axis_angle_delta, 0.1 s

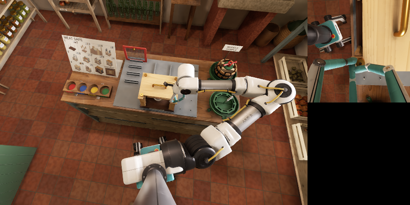R 365 -220 212, -4 8 -100, 62 -78 -9, 16, tips 0 -10 197, -17 1 188, -7 -14 193. Base. Camera 47 -17 1078, 35 -7 -93, -21 -98 0

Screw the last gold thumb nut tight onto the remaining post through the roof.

position: 0.1 -0.1 -0.1; rotation: 0.05 0.04 -1.00 0.6; gripper: 2.1; thumb: 0.0 2.0 -0.8; index: 0.1 -1.0 -0.1; middle: 2.5 0.3 -0.8
base: 0.0 0.0 0.0
